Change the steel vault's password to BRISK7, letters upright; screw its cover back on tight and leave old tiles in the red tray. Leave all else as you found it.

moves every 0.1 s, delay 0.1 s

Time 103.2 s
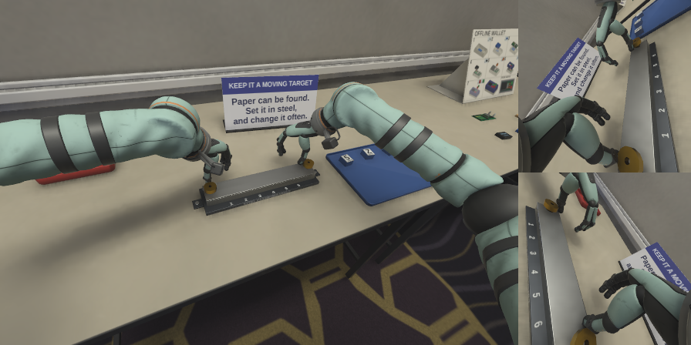C545 R530591362500600500417500556040t517514604i520567606m505566605e598561296 L485592340499600500464500407039t505485604i520433605m505433605e415540275 E486527

R519498496500497500500t495499500 L505498479500497500500t508499501
R517499486501497500500 L494499479500497500500t508506501
R509499481501497500500t498493500 L486499485500496500500t504511502
R500498480500497500500t501492500 L480499492500496500500t500514501
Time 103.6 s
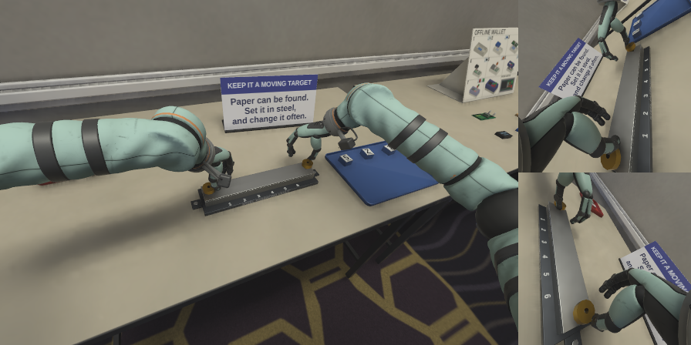C545 R536591359500600501415500553038t508516604i520567606m505566605e603560293 L483591333499600500468500405033t518480604i520433605m505433605e411538273 E486527

R491498482499497500500t504493500 L480499501500497500500t496513501
R484498487499497500500t506496501 L483500510500497500500t492509500
R480499497500497500500t507500501 L492500517500497500500t492503500
R481499506500497500500 L501499519500497500500t493498500
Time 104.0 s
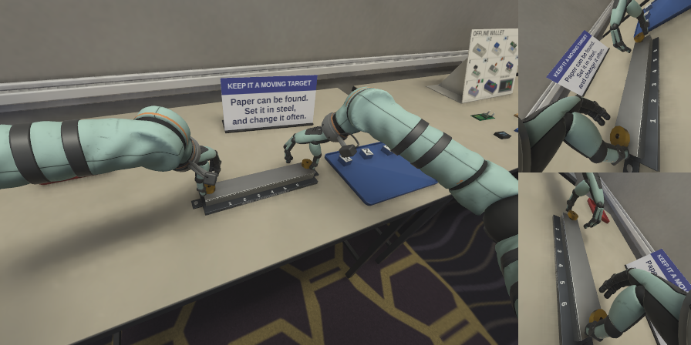C545 R531591355500600500413500548050t512504604i520567606m505566605e602561294 L478592337500600500473500404051t514497604i520433605m505433605e410539273 E486527

R486499512500496500500t503508500 L510499516500497500500t495494500
R494499516500496500500t499510500 L515499509501497500500t499491500
R505499515500497500500t496509500 L517498498501497500500t503490501
R516499509501497500500t494505500 L516498487500496500500t507491501e509494503
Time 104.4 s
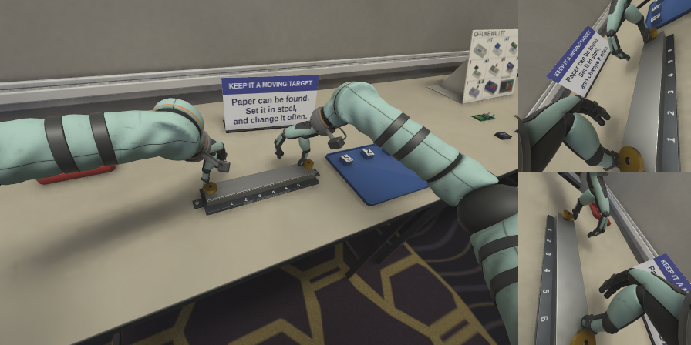C545 R529591361501600500410501544041t516513605i520567606m505566605e597562297 L483592341499600500477500403042t503489603i520433605m505433605e417539275 E486527

R519498498501497500500 L509498479500496500500t510496501
R519498489500497500500t495498500 L499499476501497500500t511503501
R512498482500496500500t498494500 L489500481501497500500t508511502
R503498480500496500500t501492500 L483500488500496500500t502516502
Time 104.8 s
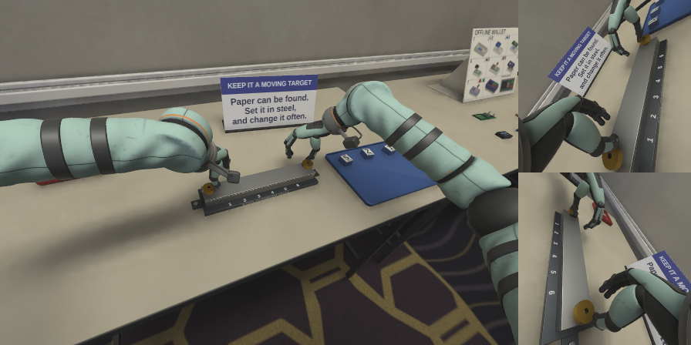C545 R535591357500600500408500538038t507516604i520567606m505566605e601561294 L482592333499600500483500401032t521479604i520433605m505433605e413536274 E486527

R493498482500497500500t504493501 L480500498499496500500t497516501
R485498485500497500500t506496501 L481500507500497500500t494513500
R480499494500497500500t507500501 L488500515500497500500t493507500
R479499503500497500500t506504500 L497499519500497500500t492500500
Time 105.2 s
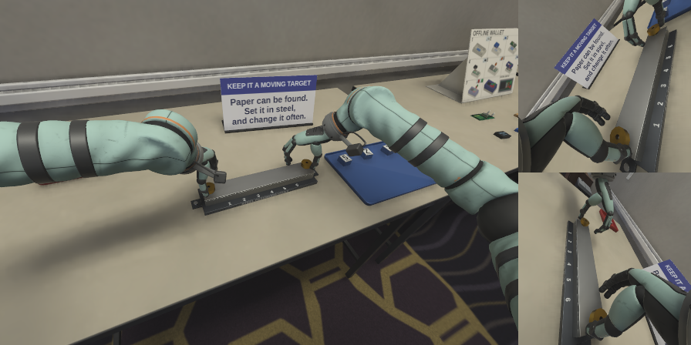C545 R530591354500600501406500534050t514504605i520567606m505566605e601562295 L477592338499600500488499401054t516500604i520433605m505433605e411537274 E486527

R484499510500497500500t503508500 L507499518500497500500t492494500
R491500515500497500500t500509500 L514499513501497500500t496489500
R503500516500497500500t497507500 L518498501501496499500t501489500
R514499511500496500500t497503500 L518498488501496499500t506490501
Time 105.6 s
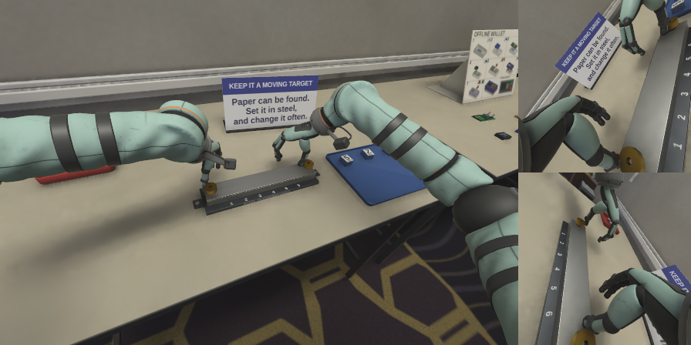C545 R528592359500600500405500530040t517514605i520567606m505566605e595562298 L481592341500600500492500400043t504490603i520433605m505433605e418537275 E486527

R519497500t496499500 L511498480500497500500t509495501
R519497491501497500500t497497500 L502499476500497500500t510503502
R514498484501496500500t499493500 L492499479500496500500t508511502
R507498481500497500500t501492501 L486500484500496500500t503517502
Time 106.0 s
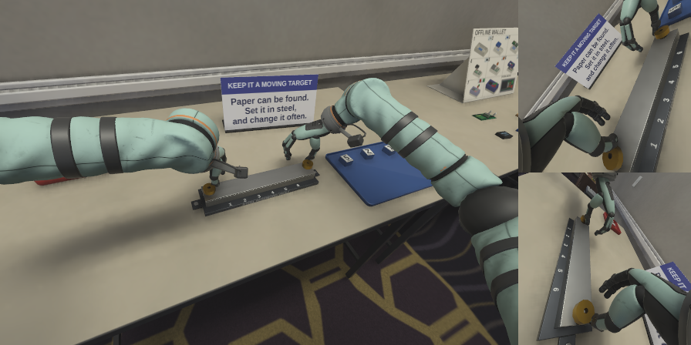C545 R535592357500600501403500525038t509516604i520567606m505566605e599562295 L482592334500600500497500400028t519474603i520433605m505433605e416535274 E486527

R505498485t504493501 L487500486t496519502
R507498492t505496500 L492500487t493516501
R506499497t502500500 L497500491t493508500
Rt501502500 Lt496499500
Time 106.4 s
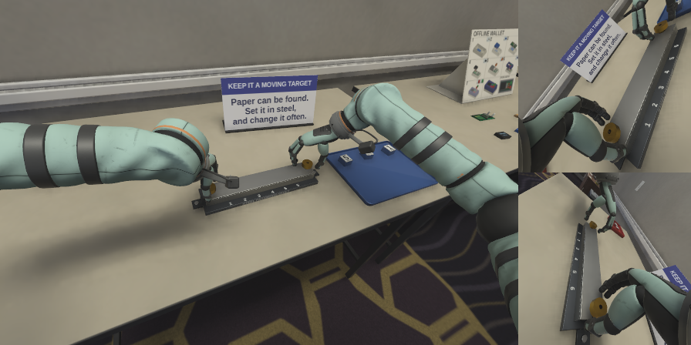C545 R538592354500600501403500524045t513509604i520567606m505566605e603562293 L479592330500600500499500400047t515494605i520433605m505433605e413534273 E486527

R501499499t500503500 L501499498t498495500
hold
hold
Lt500498500
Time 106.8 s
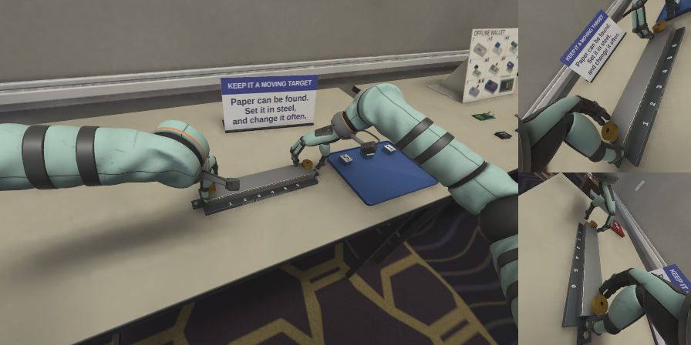C545 R539592354500600500403500524042t513512605i520567606m505566605e603562293 L479592329500600500499500400043t513489605i520433605m505433605e412534273 E486527

hold
hold
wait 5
R494498500 L499498505
R488497500 L498498510
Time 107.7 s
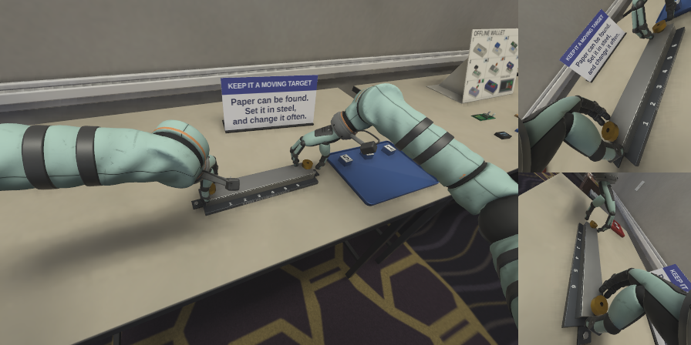C545 R537592355500600500403500524042t513512605i520567606m505566605e602562293 L479592330500600500499500400042t513488605i520433605m505433605e413535273 E486527

R487497495 L493498511
R486498490 L488498510
R482498494 L490499513
R479498501t501506500 L496499518t499493499e509503505
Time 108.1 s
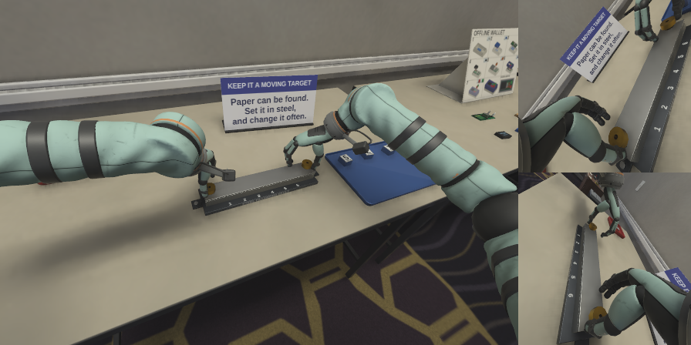C545 R531591353500600501403500524047t513507605i520567606m505566605e600563295 L476592336500600499499499400048t512495605i520433605m505433605e412536274 E486527

R483499510 L505499518t500491499
R490500516t498508500 L514499514t503490499
R503499517 L519499502t505492500
R514498513t498501500 L518498490t505496500
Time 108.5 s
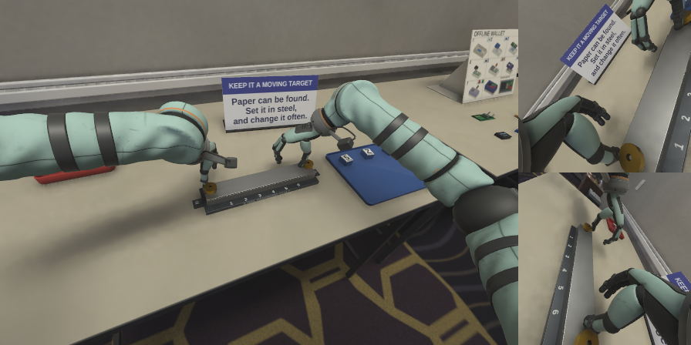C545 R527592357500600500403500524040t514514605i520567606m505566605e594563298 L480592341500600499499499400039t510485604i520433605m505433605e419536276 E486527

R519497502t499498500 L510497481t503500501
R518497493 L500498477t502503501
R513498486t502493500 L490499482t500506501
R506498482t503492500 L485499486t496510501
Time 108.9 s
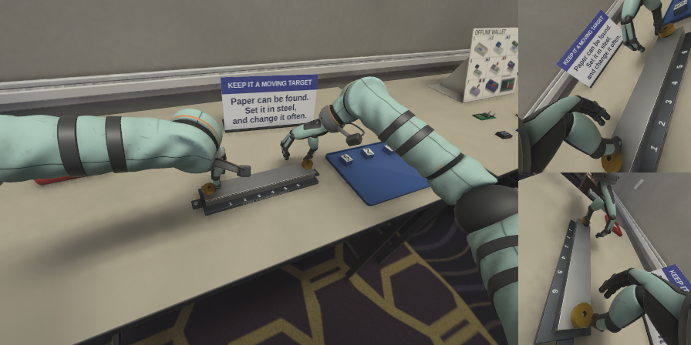C545 R534591358500600501403500524037t509517604i520567606m505566605e599562295 L483592334500600500499500400032t519478603i520433605m505433605e416534274 E486527

R496498481t506493501 L488500487t492512501
R488498484t507497501 L492500487t490513501
R482498492t505500500 L495500491t489510500
R480499502t503504500 L498500496t497501500
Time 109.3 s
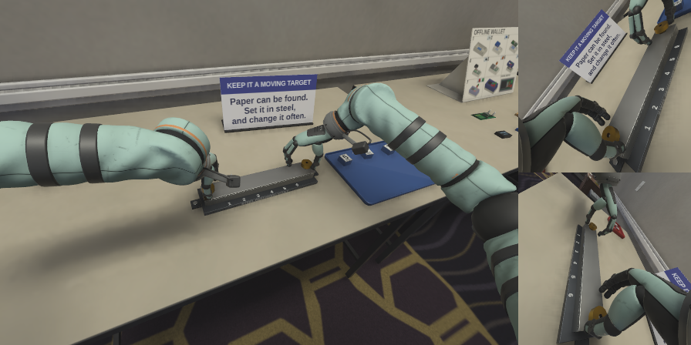C545 R531591353500600501403500524047t515507605i520567606m505566605e600563295 L479592330500600500499500400045t512491605i520433605m505433605e413534273 E486527

R484499511t501504500 Lt500498500
R491499515t499505500 Lt502496500
R503498515t496504500
R513498513t494503500
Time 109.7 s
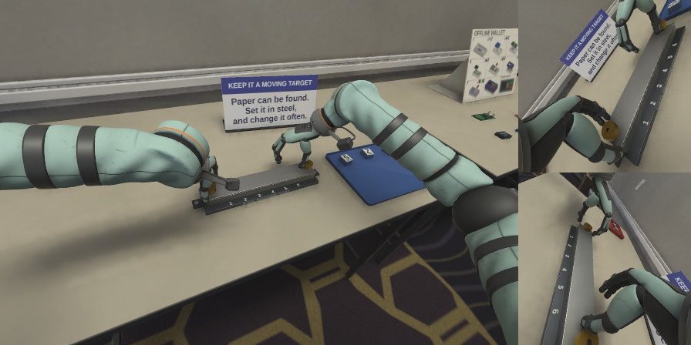C545 R528591358500600500403500524040t519514604i520567606m505566605e594563298 L479592329500600500499500400042t512489605i520433605m505433605e413534273 E486527

R519499505t493499500
R521499495t493495500
R516499487t496491500
R508499482t500489501
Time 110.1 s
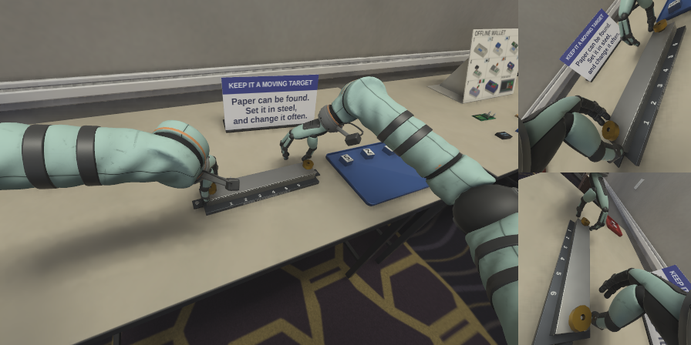C545 R534591359500600500403500524034t508520604i520567606m505566605e599562295 L479593329500600500499500400042t512488605i520433605m505433605e413534273 E486527

R499499481t505490501
R490498483t508495501
R482498491t509499501
R478498499t508504500
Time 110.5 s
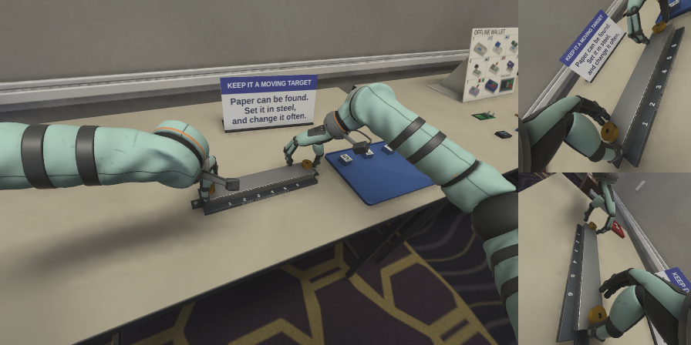C545 R531592353500600501403500524052t511502604i520567606m505566605e600563295 L479592329500600500499500400042t512488605i520433605m505433605e412534273 E486527

R477498504t505508500
R481499502t501511500
R504499491t499507500
R528498482t497503500
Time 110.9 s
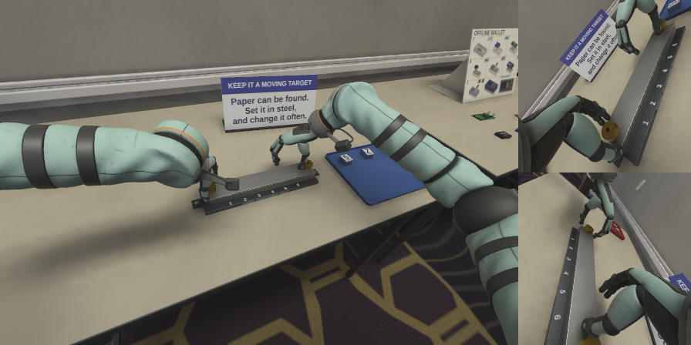C545 R525592353500600500403500524044t516510604i520567606m505567605e598563296 L479593329500600500499500400042t512488605i520433605m505433605e413534273 E486527

R533497493t497501500
R527499510
R515500512
R505499506t499500500
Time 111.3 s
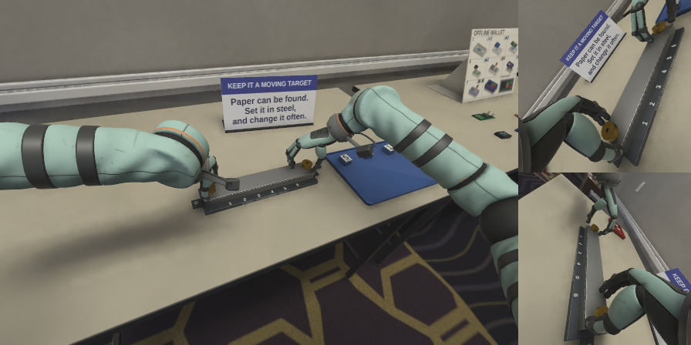C545 R537592354500600501403500524042t513512604i520567606m505567605e603563293 L479592329500600500499500400042t512488605i520433605m505433605e412534273 E486527

hold
hold
R501498498
hold
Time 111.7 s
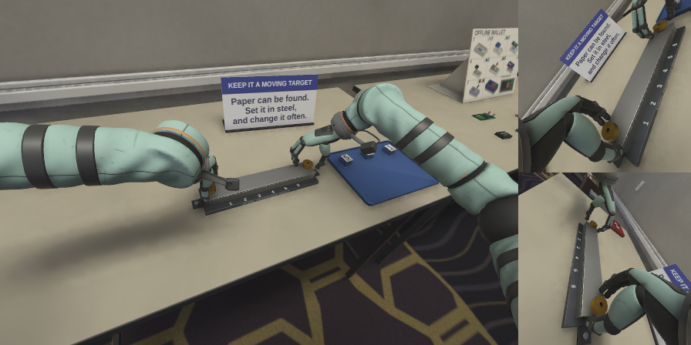C545 R539592354500600500403500524042t513512604i520567606m505567605e603562293 L479592329500600500499500400042t512488605i520433605m505433605e413534273 E486527

hold
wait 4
R499498499
hold
hold
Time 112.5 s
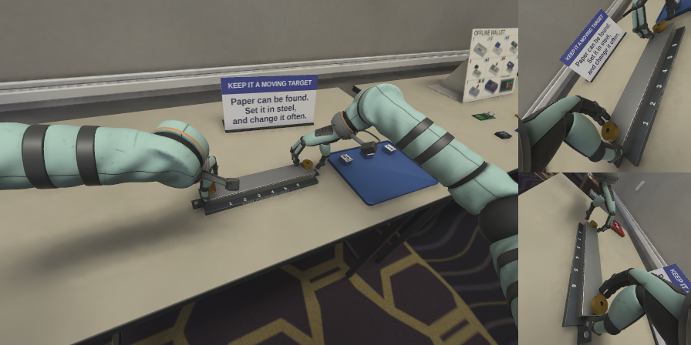C545 R539592354500600500403500524042t513512604i520567606m505566605e603562293 L479592329500600500499500400042t512488605i520433605m505433605e413534273 E486527

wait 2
Rt500502500i500498500m500498500 Lt500499500i500502500m500501500
Rt500505500i500495500m500495500 Lt500495500i500505500m500505500
Ri500495500m500495500
Rt500505500i500494500m500495500 Lt500495500i500505500m500505500
Rt500504500i500494500m500495500 Lt500496500i500505500m500505500
Rt500504500i500494500m500495500 Lt500496500i500506500m500505500
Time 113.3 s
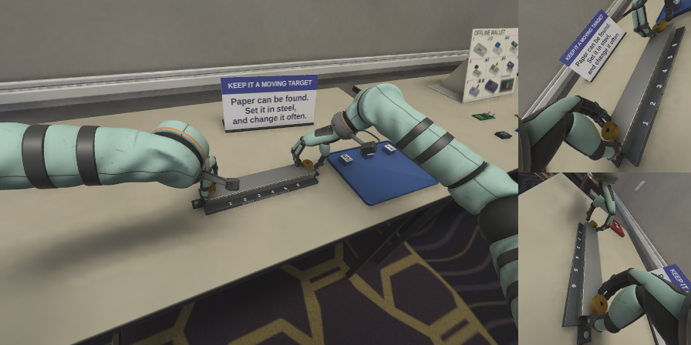C545 R539592354500600500403500524031t513517604i520561606m505561605e603562293 L479592329500600500499500400031t512483605i520439605m505439605e413534273 E486527

Rt500504500i500494500m500495500 Lt500496500i500506500m500505500
Rt500504500i500494500m500495500 Lt500496500i500506500m500505500
Rt500504500i500499499m500499499 Lt500495500i500501500m500505500
Rt500503500i499496499m500498499 Lt500495500m500505500
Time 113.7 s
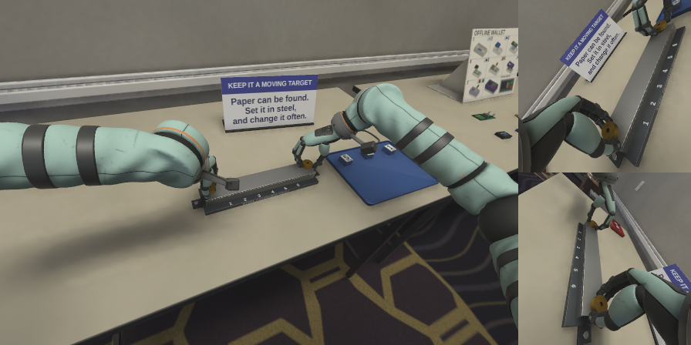C545 R539592354500600500403500524023t513521605i520556606m505556606e603562293 L479592329500600500499500400022t513479605i521444606m505444605e413534273 E486527

Rt501515496i499490497m500492497 Lt501491498i499507498m500504498
Rt502525490i498484495m499486494 Lt502482494i498513496m499508496
Rt503530487i497482493m499484493 L500498498500501500500t502478492i498515496m499510495
R500498498500509500500 L500498498500509500500
R500498498500520500500t504530487i497481493 L499498498501520500500t503478492i498515496m500511496
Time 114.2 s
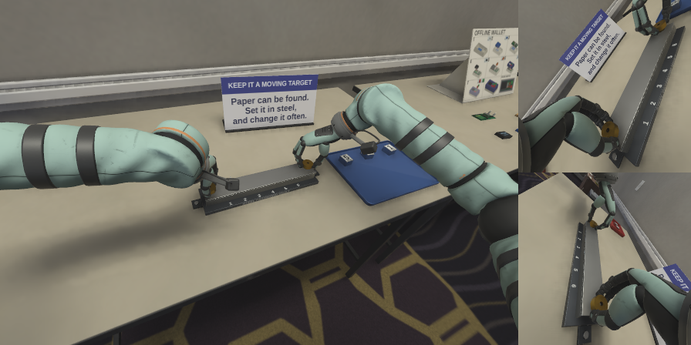C545 R539592354500600500404500529018t512523604i520555605m505554605e604562292 L479592329500600499493499400018t512476604i521445606m505446605e412534272 E486527

R500498498500525500500m500485494 L500498498501526500500i497515495
R500498499500527500500 L500498498500527500500t503476491i497517494m500512495
R500498499500527500500 L500498498500527500500t502473489i497519493m500513494
R500498498501527500500 L500498498500527500500t502470487i497521492m500514493
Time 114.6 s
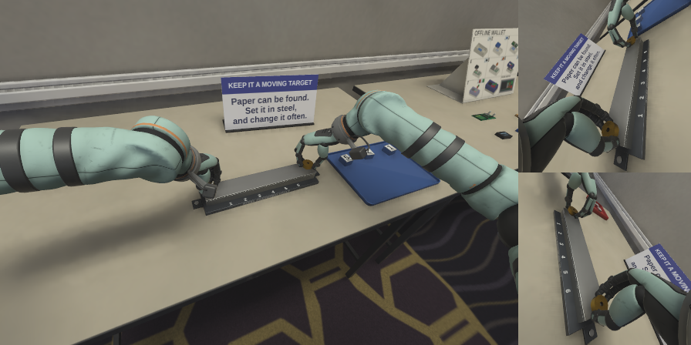C545 R539592354500600500420500560018t511523604i523553605m506554605e609559289 L479592329499600500460500408018t514476604i521444606m505446605e406539270 E486527

R500498498501527500500 L500498498500527500500
R500497499500526500500t508530487 L500498497500526500500
R500497499500518500500 L501498497500518499500
L501498497500508499500
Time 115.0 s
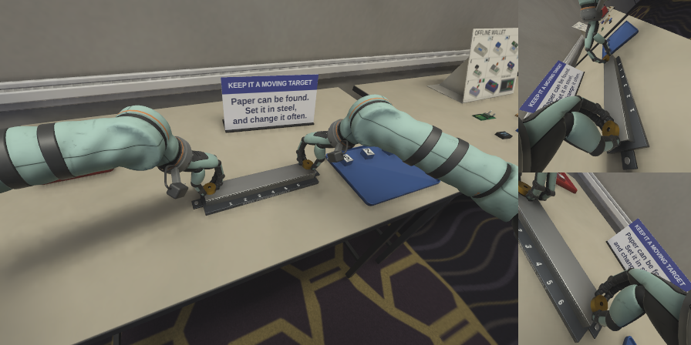C545 R539592354501600500448500586017t509523604i523553605m506554605e609556289 L479592329500600501429500430017t515476604i522444606m505447605e404543269 E486527

Rt510530487
hold
R500498498500501500500
R500498498500509500500t510531486 L501498497500504500500
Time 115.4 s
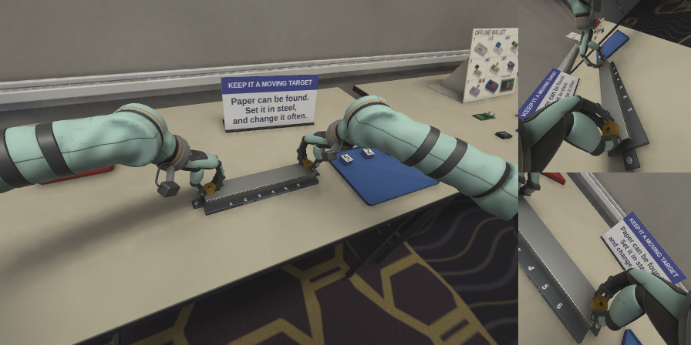C545 R539592354501600501451500587018t510523604i523553605m506554605e609556289 L479592330500600501427501432017t516476604i523445606m505447604e404543269 E486527

R500498498500519500500 L501498497500508500500t498470486m499513494
R500498498500524500500 L501498496500509500500
R499498498500526500500 L501498496500509500500
R499498498500526500500t511531486i494482493m498485493 L501498497500510500500
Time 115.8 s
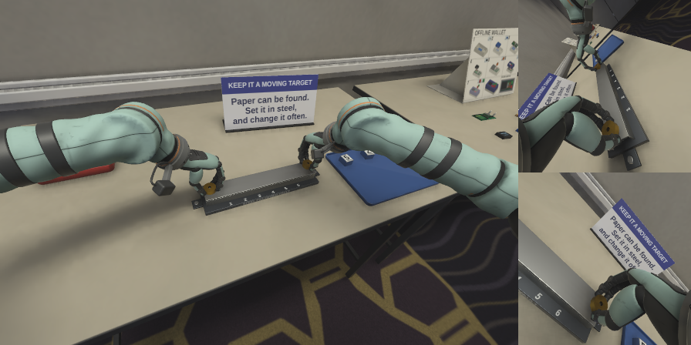C545 R539592354501600500477500597018t510523604i523553605m506554605e607555291 L479593329500600501420501440016t517475604i523445606m503448604e404545269 E486527

R500498498500526500500 L501498497500510500500t497472487
R500498498500526500500 L501498497500510500500
R500497498500526500500 L501498497499510500500e505503503
R500497498500518500500t513531486 L501497497500507500500t495472487m502513494
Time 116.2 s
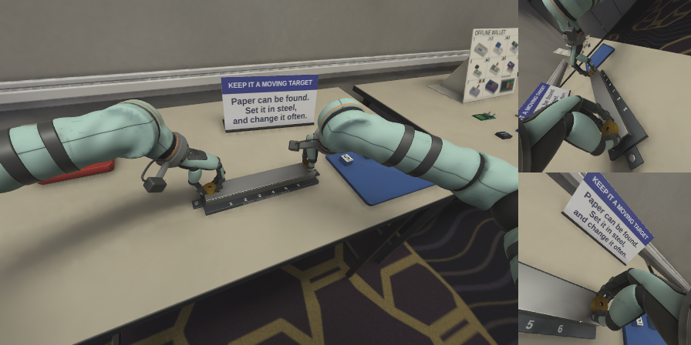C545 R539592354500600500521500598018t509524604i519554606m504554605e601554295 L479592329501600500412501453016t517475604i523445606m503448604e405547269 E486527

hold
hold
Rt515531486m501485493
L500498498500500500500
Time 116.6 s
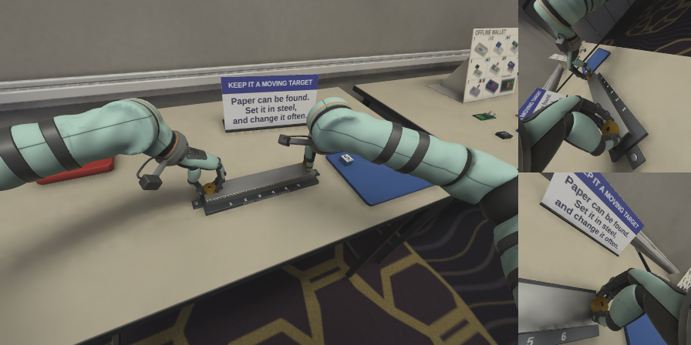C545 R539592354500600500526500597018t508523604i519554606m504554605e600553296 L479592329501600501411501455016t517475604i523445606m504447605e405546269 E486527

Lt494472487
Rt516531486
hold
L500498498500500500500t493471487m500512495
hold
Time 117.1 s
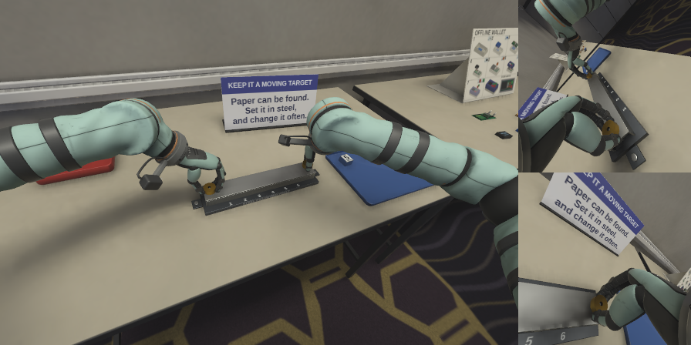C545 R539592354500600500526500597018t510523604i519554606m506554605e600553296 L479593330501600501411501454016t517475604i523445606m505448605e404546269 E486527

hold
hold
Rt516531485
R499498498500505500500 Lt495484494i496512496m500507497
R499498498500512500500 Lt499498500i500501500m500501500
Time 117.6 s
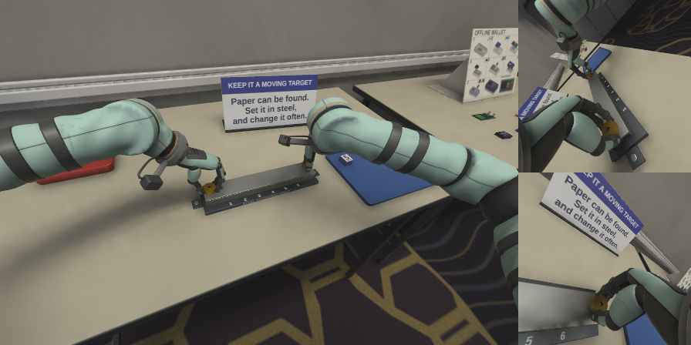C545 R539592354500600500528500596018t510523604i519554606m506554605e599553297 L479593330501600501412501453017t516476604i523445606m504448605e404547269 E486527

R499498498500517500500 Lt500501500i500499500m500499500
R499498498500519500500 Lt500501500i501498500m501498500
R499497498500516500500 Lt499501500i500498500m500497500
R499497498500509500500t517532484 Lt499502500i500498500m500497500
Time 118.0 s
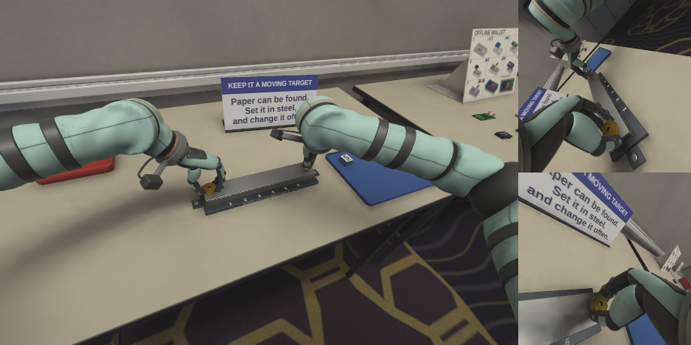C545 R539592354500600500549500587018t509523604i519554606m506554605e595551299 L479593330501600501411501454021t517478604i524442606m504446605e405547269 E486527

R499498498500504500500 Lt498507500i499493499m500491500
Lt497512500i498490499m501486500
Lt497509500i498493499m502489500
Lt497504500i498497500m501495500
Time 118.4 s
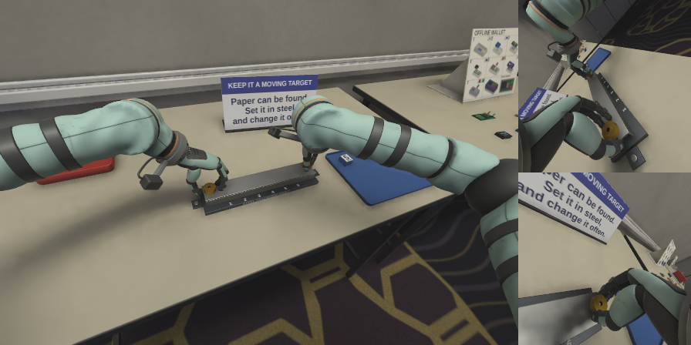C545 R539592354500600500551500586018t509523604i519554606m506554605e594551300 L479592330501600501411501454042t514488605i521433605m505432605e405547269 E486527

R499498498500502500500
R499498498500511500500 Li499500500m500501500
R499498498499521500500
R499498499499526500500m498484492
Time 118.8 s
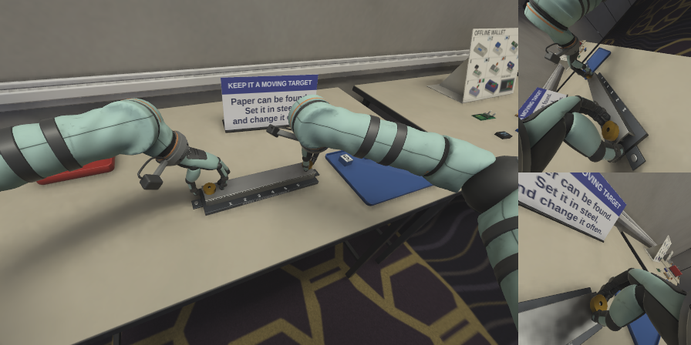C545 R539592354501600500563500578018t509523604i519554606m506554605e591550301 L479592330501600501411501454042t513488605i520434605m505433605e405547270 E486527

R498498498500527500500
R498498498500526500500e475472509
R498499496499524500500t512531485e470447505
R499499493499524500500t493521491i499485494m500484493e461435500 L500497497
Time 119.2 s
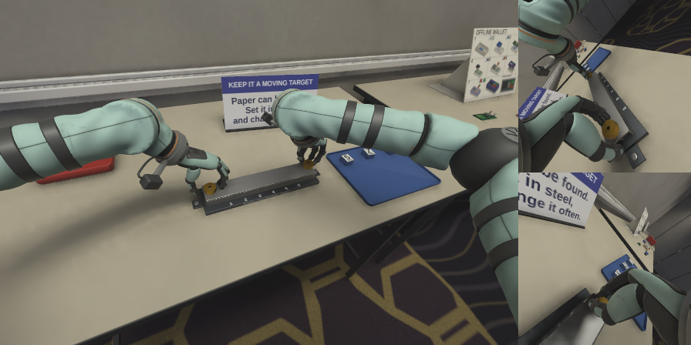C545 R539592354501600499589500546000t527549592i518548604m505553604e581535303 L479593329500600500411501454042t513488605i520433605m505433605e404546268 E486527

R498497491500525501500t490501501e451441497
R498495492500522500500t491498503e456461496
R497495494500512500500e474484498
Rt491502500i498485494m498486494
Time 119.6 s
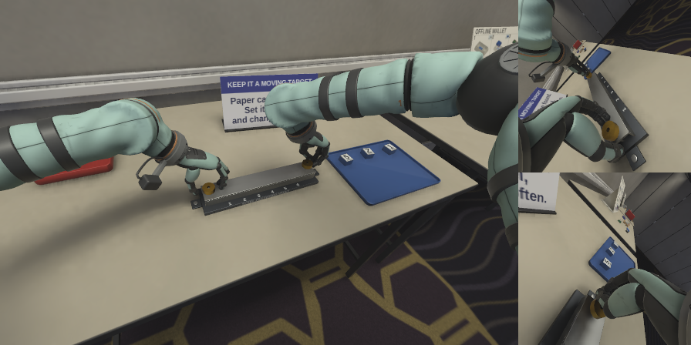C545 R540592354501600499597499524000t525549594i519549604m507550603e566517302 L479592329501600501411501454042t513488605i520433605m505433605e404546269 E486527

Rt491503500i498484494
R495496495m498486494
Rt491505499i497485494m498486494
R498497498500500500500t490506498i496484494m498485494
